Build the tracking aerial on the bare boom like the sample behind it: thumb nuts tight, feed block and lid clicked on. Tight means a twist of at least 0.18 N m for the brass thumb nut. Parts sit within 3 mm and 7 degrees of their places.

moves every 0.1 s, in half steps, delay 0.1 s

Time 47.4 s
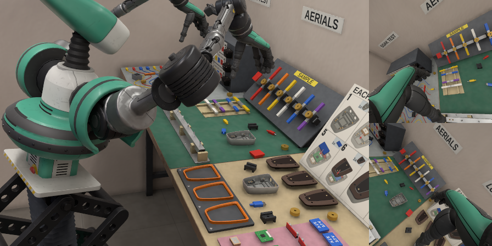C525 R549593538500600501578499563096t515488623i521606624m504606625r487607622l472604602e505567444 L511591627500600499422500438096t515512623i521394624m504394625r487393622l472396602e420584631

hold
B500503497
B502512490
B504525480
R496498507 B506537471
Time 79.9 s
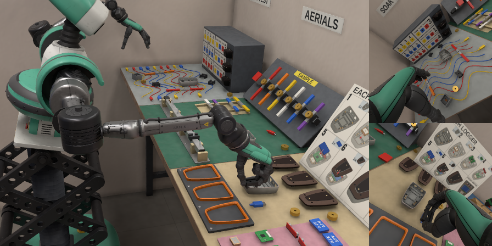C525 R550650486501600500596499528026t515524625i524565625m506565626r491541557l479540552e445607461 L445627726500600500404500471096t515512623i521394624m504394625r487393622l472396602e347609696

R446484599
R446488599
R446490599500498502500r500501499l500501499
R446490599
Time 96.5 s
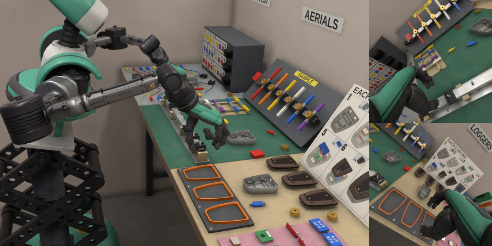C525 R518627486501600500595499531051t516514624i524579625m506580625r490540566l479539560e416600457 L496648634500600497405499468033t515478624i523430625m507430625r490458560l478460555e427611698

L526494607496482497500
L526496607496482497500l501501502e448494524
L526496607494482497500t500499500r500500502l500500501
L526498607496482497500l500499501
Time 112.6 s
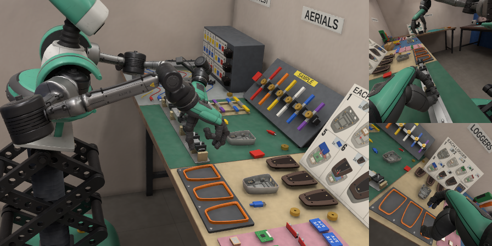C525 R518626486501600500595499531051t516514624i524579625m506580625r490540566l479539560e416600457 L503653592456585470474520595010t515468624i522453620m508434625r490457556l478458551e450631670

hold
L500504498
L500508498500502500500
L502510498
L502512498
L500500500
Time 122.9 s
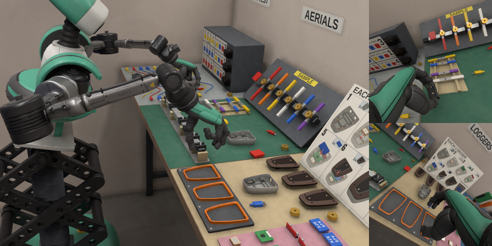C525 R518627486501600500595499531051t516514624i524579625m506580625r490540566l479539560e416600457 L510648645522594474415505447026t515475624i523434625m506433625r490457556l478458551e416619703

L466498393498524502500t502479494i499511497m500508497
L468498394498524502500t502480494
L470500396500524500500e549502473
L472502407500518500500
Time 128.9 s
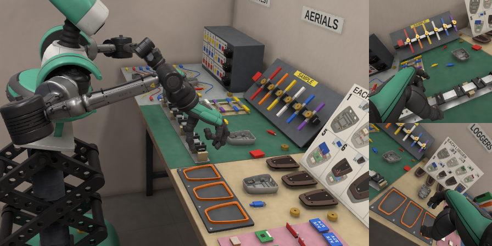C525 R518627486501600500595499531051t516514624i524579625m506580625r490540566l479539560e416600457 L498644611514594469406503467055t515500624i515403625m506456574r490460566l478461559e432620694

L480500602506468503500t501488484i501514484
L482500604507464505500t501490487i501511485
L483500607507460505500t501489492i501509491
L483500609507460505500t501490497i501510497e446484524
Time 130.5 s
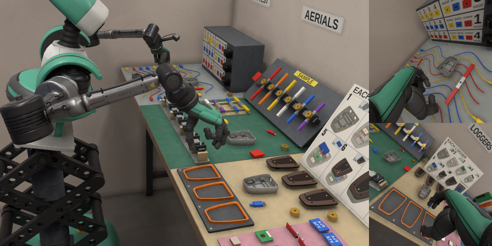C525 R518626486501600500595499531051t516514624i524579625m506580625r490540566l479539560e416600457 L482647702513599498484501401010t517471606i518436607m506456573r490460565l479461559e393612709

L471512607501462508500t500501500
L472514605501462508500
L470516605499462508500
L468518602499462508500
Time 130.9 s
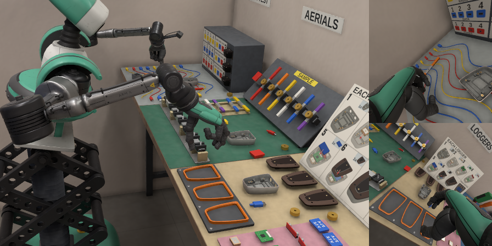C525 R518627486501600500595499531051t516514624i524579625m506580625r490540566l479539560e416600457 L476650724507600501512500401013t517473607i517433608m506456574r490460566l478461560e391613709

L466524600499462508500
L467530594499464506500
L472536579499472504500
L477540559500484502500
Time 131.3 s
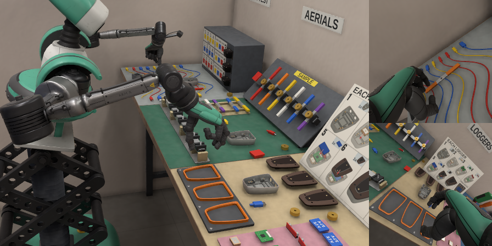C525 R518627486501600500595499531051t516514624i524579625m506580625r490540566l479539560e416600457 L469655746501600500539499408013t517473607i517433608m506456574r490460566l478461560e394614709

L485538532502494502500e500500500
L494530511502498500500
L500516502
hold
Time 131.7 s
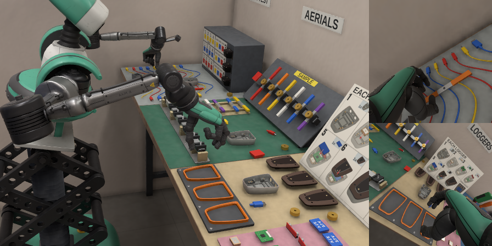C525 R518626486501600500595499531051t516514624i524579625m506580625r490540566l479539560e416600457 L465663754500600499546499411013t517473607i517433608m506456574r490460566l478461560e394615709

hold
hold
L500502500
L500506500
L500508500
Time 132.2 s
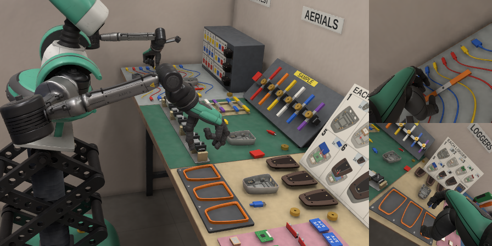C525 R518627486501600500595499531051t516514624i524579625m506580625r490540566l479539560e416600457 L465664754500600500546500411013t517473607i517433608m506456574r490460566l478461560e394615709

L500510500
L500510500
L500510500
L500510500
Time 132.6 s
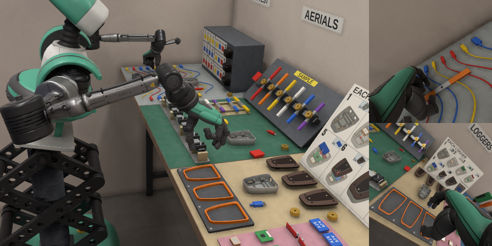C525 R518627486501600500595499531051t516514624i524579625m506580625r490540566l479539560e416600457 L465666754500600500546500411013t517473607i517433608m506456574r490460566l478461560e394616709

L500512500
L500512500
L500512500
L500510500
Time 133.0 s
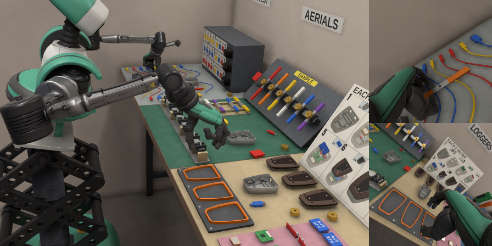C525 R518627486501600500595499531051t516514624i524579625m506580625r490540566l479539560e416600457 L465668754500600500546500411013t517473607i517433608m506456574r490460566l478461560e394616709

L500510500
L500510500
L500510500
L498508500
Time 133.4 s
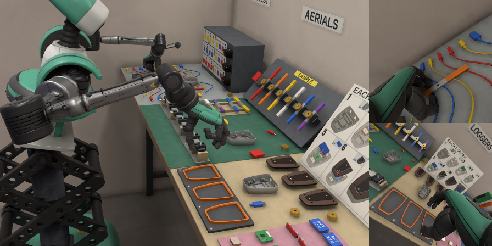C525 R518627486501600500595499531051t516514624i524579625m506580625r490540566l479539560e416600457 L465671754500600500546500411013t517473607i517433608m506456574r490460566l478461560e395617708

L500498500
L500498500
hold
hold
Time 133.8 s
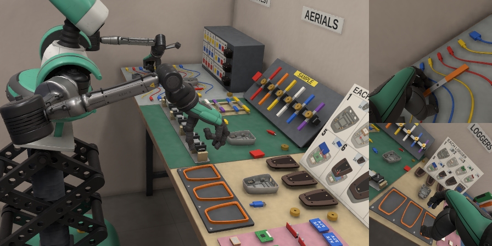C525 R518627486501600500595499531051t516514624i524579625m506580625r490540566l479539560e416600457 L465671754500600500546500411013t517473606i517433608m506456574r490460566l478461560e395617708

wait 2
Lt500497500i500503500
Lt501495500i501505500
hold
Lt500497500i500505500
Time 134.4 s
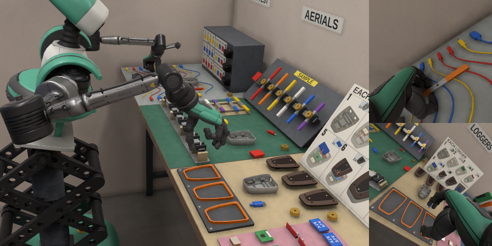C525 R518627486501600500595499531051t516514624i524579625m506580625r490540566l479539560e416600457 L465671754500600500546500411008t518470607i518436608m506456574r490460566l478461560e395617708

Li500505500
Lt500499500i501505500
Lt500498500i501505500
Lt500497500i501505500
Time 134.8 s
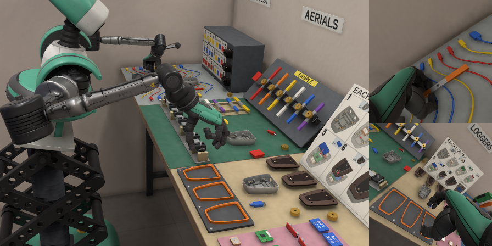C525 R518627486501600500595499531051t516514624i524579625m506580625r490540566l479539560e416600457 L465671754500600500546500411003t518467607i519442608m506456574r490460566l478461560e395617708

Lt500500499i500501499
L500502500t500496497i500504497m500500498r500500498l501500498
Lt501493495i501507495m500500497r500500497
Lt501491496i501508496m500500497r500500497l501500497
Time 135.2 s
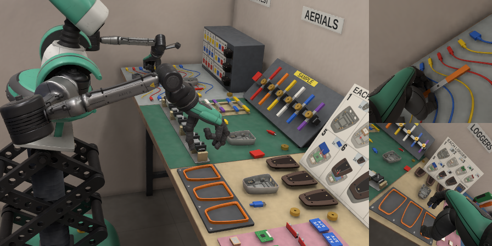C525 R518627486501600500595499531051t516514624i524579625m506580625r490540566l479539560e416600457 L465671754500600500546500411001t517466606i519443607m506456573r490460565l479461559e395617708

L500502500t501491496i502509495m500500497r500500497
Lm500500497r500500497l500500498
Lm500500497r500500497l500500498
Lm500500497r500500497l500500498
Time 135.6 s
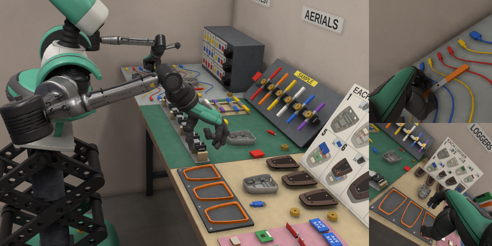C525 R518627486501600500595499531051t516514624i524579625m506580625r490540566l479539560e416600457 L465671754500600500546500411001t518466606i519443608m506456569r490460561l479461556e395617708

L500502500
Lm500500497r500499497l500499498
hold
Lm500500497l500499498
hold
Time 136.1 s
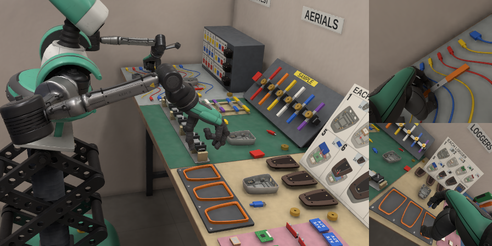C525 R518627486501600500595499531051t516514624i524579625m506580625r490540566l479539560e416600457 L465671754500600500546500411001t518466606i519443607m506456565r490459558l479460553e395617708

Lm500499498r499499499l500499498
hold
L500500500
L500484500r500498499
L501466496500502500500
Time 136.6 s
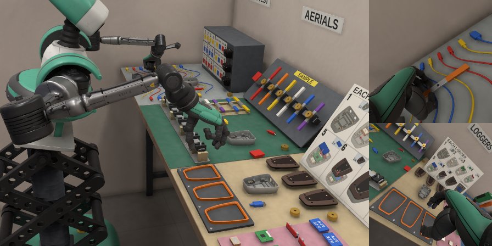C525 R518627486501600500595499531051t516514624i524579625m506580625r490540566l479539560e416600457 L465671754500600500546500411001t518466606i519443608m506455563r490458556l478459551e395617708

L506454475500508500500
L514454450500518500500
L519460430500536500500
L520470422498550500500
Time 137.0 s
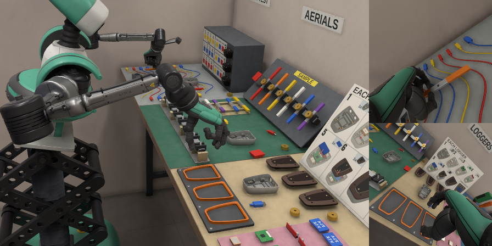C525 R518626486501600500595499531051t516514624i524579625m506580625r490540566l479539560e416600457 L467662747500600500537500407001t518466606i519443608m506455562r490457556l478458551e393615709

L522478421498558500500
L523482421498558500500
L523486419498558502500
L523486419498558502500
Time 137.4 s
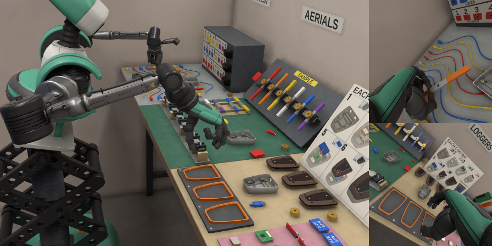C525 R518626486501600500595499531051t516514624i524579625m506580625r490540566l479539560e416600457 L472657730500600500496500400001t518466606i519443608m506455562r490457556l478458551e386613709

L523486417498558500500
L523488419498558500500
L523490419498558500500
L523490419498558500500
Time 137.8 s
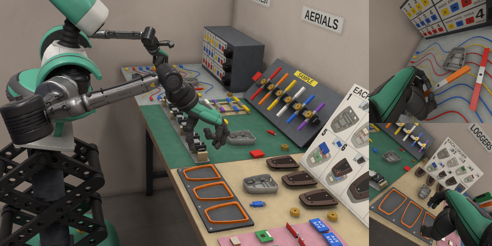C525 R518627486501600500595499531051t516514624i524579625m506580625r490540566l479539560e416600457 L477655712499600499455499411001t518466606i519443608m506455562r490457556l478458551e382612709

L523490417498558500500
L523490417500558500500
L523492419500558500500
L523494419498558500500
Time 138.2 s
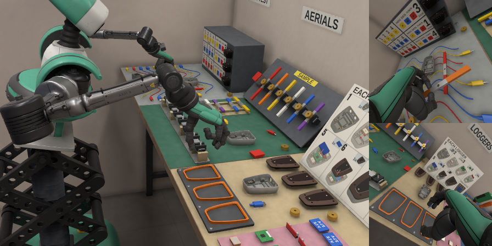C525 R518627486501600500595499531051t516514624i524579625m506580625r490540566l479539560e416600457 L482653695498600500422499438001t518466606i519443608m506455562r490457556l478458551e382611709

L523494417498558500500e520496501
L523492417498560500500e522498501
L523492419500558500500
L523494419500558502500
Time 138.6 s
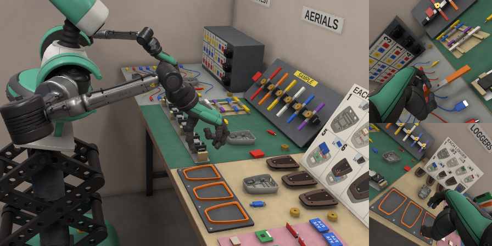C525 R518626486501600500595499531051t516514624i524579625m506580625r490540566l479539560e416600457 L487651677498600501403498477001t518466606i519443608m506455562r490457556l478458551e386612709

L523496417498558502500
L523494417498558500500
L523494419500558500500
L523496419500558500500
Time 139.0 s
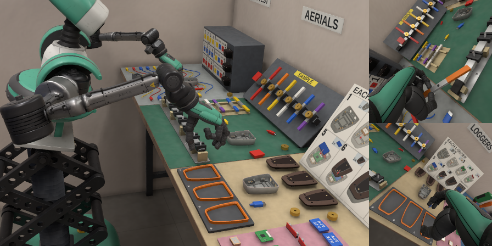C525 R518627486501600500595499531051t516514624i524579625m506580625r490540566l479539560e416600457 L491650659498600502402498520001t518466606i519443608m506455562r490457556l478458551e396614709

L523496417500558500500
L523496417500558500500e568508482
L523496417500558500500e572506477
L521498416500558500500e576510469
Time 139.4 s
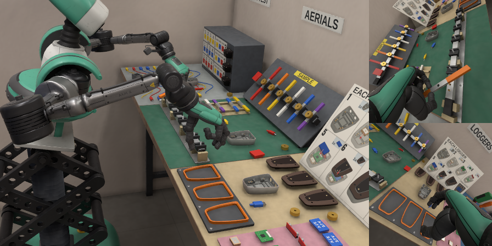C525 R518627486501600500595499531051t516514624i524579625m506580625r490540566l479539560e416600457 L496650641498600503419497559001t518466606i519443608m506455562r490457556l478458551e410617705

L521500416500558500500e577512463
L523498419500558500500
L523498417500558500500
L523498419500552500500
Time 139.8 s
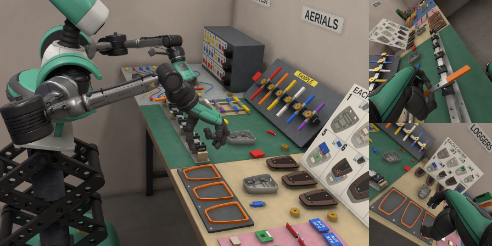C525 R518627486501600500595499531051t516514624i524579625m506580625r490540566l479539560e416600457 L501650624499600504452496587001t518466606i519443608m506455562r490457556l478458551e427619698

L520502426500536500500
L516504438500518500500
L508510463
L502514486
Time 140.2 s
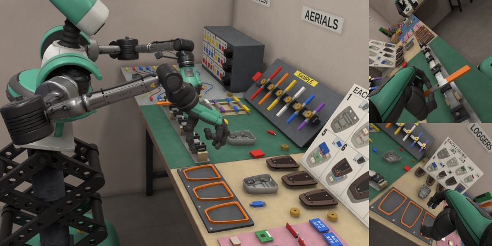C525 R518627486501600500595499531051t516514624i524579625m506580625r490540566l479539560e416600457 L505650609500600504473496596001t518466606i519443608m506455562r490457556l478458551e441620686

L500512500498500498500
hold
hold
hold
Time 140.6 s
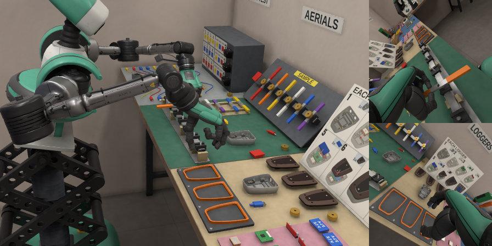C525 R518627486501600500595499531051t516514624i524579625m506580625r490540566l479539560e416600457 L505652608501600503473497596001t518466606i519443608m506455562r490457556l478458551e441622685

L500502500498496500500
L498504500492492499500e488502512
L498506502490492498500
L498506502
L500506500
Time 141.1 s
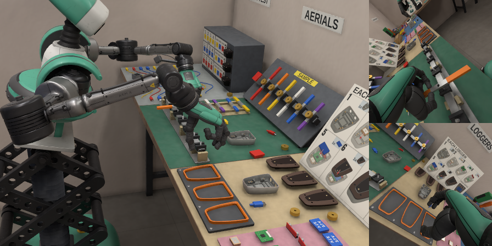C525 R518627486501600500595499531051t516514624i524579625m506580625r490540566l479539560e416600457 L505653608501600499469501595001t518466606i519443608m506455562r490457556l478458551e439622687

L500504498
L500504500
L500504500
L500506500
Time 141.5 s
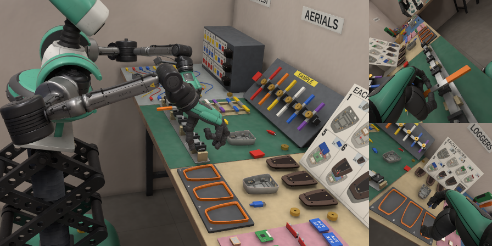C525 R518627486501600500595499531051t516514624i524579625m506580625r490540566l479539560e416600457 L505654608501600499469502595001t518466606i519443608m506455562r490457556l478458551e439623687

L500508500
L498510500
L498510500
L500510500
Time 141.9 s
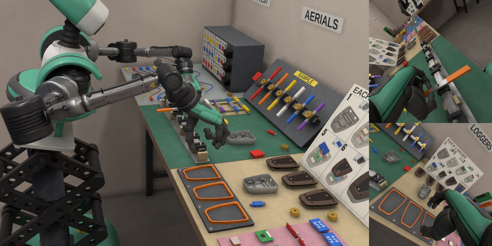C525 R518627486501600500595499531051t516514624i524579625m506580625r490540566l479539560e416600457 L505656608501600499469502595001t518466606i519443608m506455562r490457556l478458551e439624687

L500510500
L500508500
L500504500
L500502502
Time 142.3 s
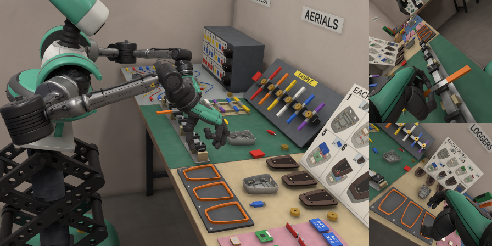C525 R518627486501600500595499531051t516514624i524579625m506580625r490540566l479539560e416600457 L505658608501600498469502595001t518466606i519443608m506455562r490457556l478458551e439625687

hold
Lt502492496
hold
hold
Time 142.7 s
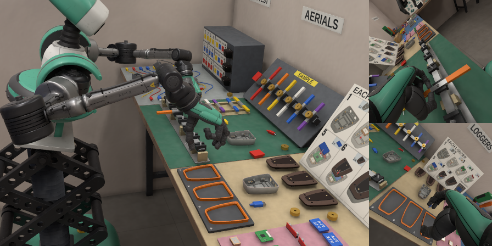C525 R518627486501600500595499531051t516514624i524579625m506580625r490540566l479539560e416600457 L505659608501600498469502595001t518466606i519443608m506455562r490457556l478458551e438625688

Lt501494497i501507496
L500498498t500498499i500503499
Lt500501500i500499500
L500494500t500502500
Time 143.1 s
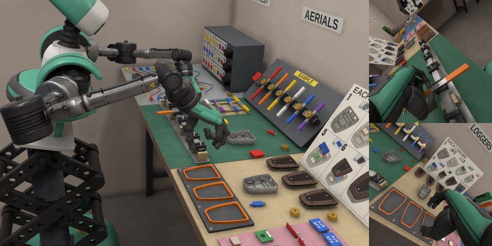C525 R518627486501600500595499531051t516514624i524579625m506580625r490540566l479539560e416600457 L505659608501600498469502595001t518466606i519443608m506455562r490457556l478458551e438625687

L500478500t500502500i500498500
L500460502t500503500i500497500
L498454512t499505500i499493500m500500502r500501501l500501501
L496460526500494500500i499492500m500501506r500501502
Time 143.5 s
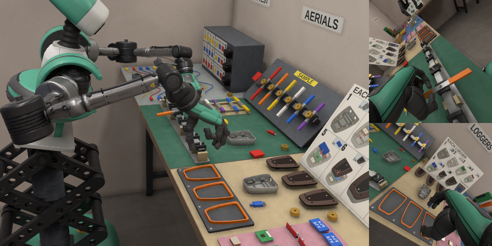C525 R518627486501600500595499531051t516514624i524579625m506580625r490540566l479539560e416600457 L505654608502600499469502595005t518469606i519441608m506455562r490457556l478458551e439623687

L495476548500472500500m500502507r500502506l500501504
L492490564500450500500i499498500m500501507r500501504l501501504
L491498569500436500500m500500506r500501506l501501506e438482549
L493498570500430500500r500501505
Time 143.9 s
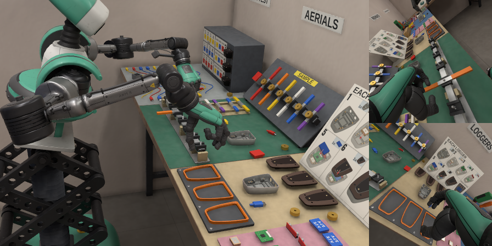C525 R518627486501600500595499531051t516514624i524579625m506580625r490540566l479539560e416600457 L504649617502600499451502587012t517473606i518433608m506457570r490459561l478460554e433621693

L493498568500430500500l500501504
L494500566500430502500l500500502
L494502566500428502500r500500501
L493502568502428500500
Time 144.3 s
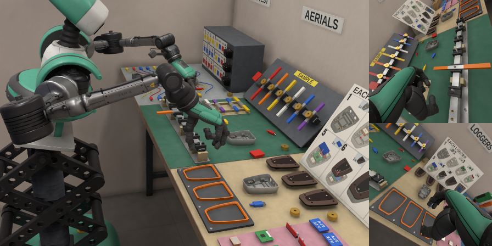C525 R518627486501600500595499531051t516514624i524579625m506580625r490540566l479539560e416600457 L503649632502600500414502552013t517473606i517433608m506457574r490460565l478461559e421618701

L492502567502428500500
L492504566500428500500e480490509
L494504566500428502500
L494504566500428502500
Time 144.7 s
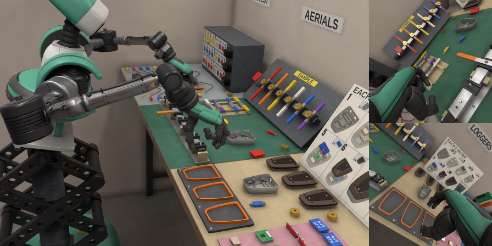C525 R518627486501600500595499531051t516514624i524579625m506580625r490540566l479539560e416600457 L501650646501600500400501501013t517473606i517433608m506457574r490460566l478461560e414616704

L494506566500428502500
L494506566500428500500
L494508566502428500500
L494508566502428502500e517498495
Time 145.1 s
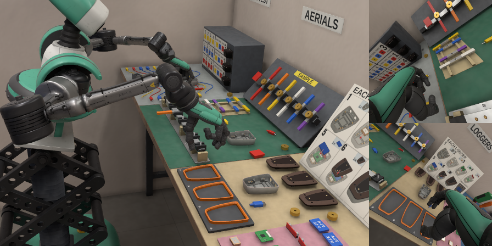C525 R518627486501600500595499531051t516514624i524579625m506580625r490540566l479539560e416600457 L500651661501600500413500450013t517473606i517433608m506457574r490460566l478461560e414616704

L492510566500430502500e517498493
L494510566500428502500e517502493
L494512566500428502500e522506489
L494514564500428500500e522508489
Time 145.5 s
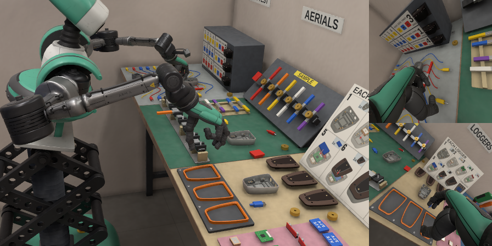C525 R518626486501600500595499531051t516514624i524579625m506580625r490540566l479539560e416600457 L499652675500600500450500413013t517473606i517433608m506457574r490460566l478461560e417616703

L492518564500430500500e520500491
L492522562500432500500e519488493
L493526560500440500500e515488494
L496532552502454500500e511496496
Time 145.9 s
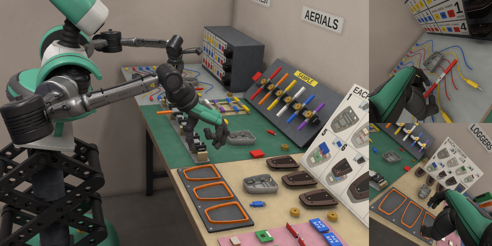C525 R518627486501600500595499531051t516514624i524579625m506580625r490540566l479539560e416600457 L497656689500600499500499400013t517473606i517433608m506457574r490460566l478461560e421616701

L497532534502474500500e505496497
L498528514e500492500
L499514504
hold
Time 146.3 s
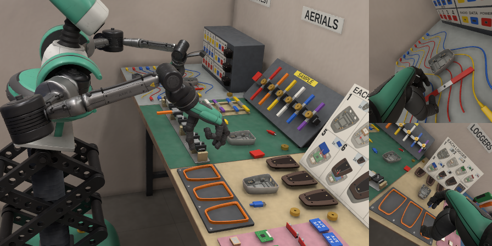C525 R518626486501600500595499531051t516514624i524579625m506580625r490540566l479539560e416600457 L497663696500600499522499403013t517473606i517433608m506457574r490460566l478461560e422614701

hold
L500500500
L498504500
L500508500498498500500
L500510500
